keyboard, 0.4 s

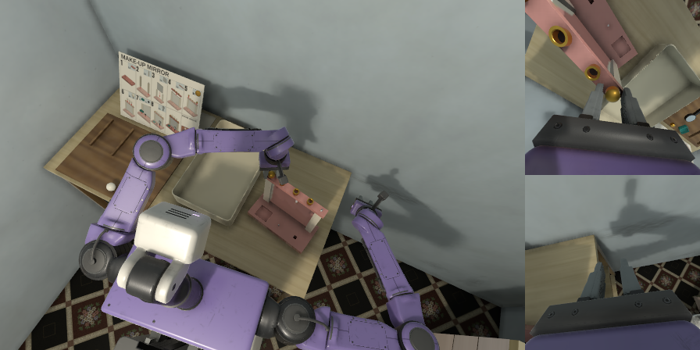R 436 1010 395, 32 71 63, 89 1 -46, 30. L 72 897 451, -1 100 1, -100 -1 -7, 34. Base. Camera 1935, 4 89 45, 100 -4 0

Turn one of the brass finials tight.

L> a1 q46 l1
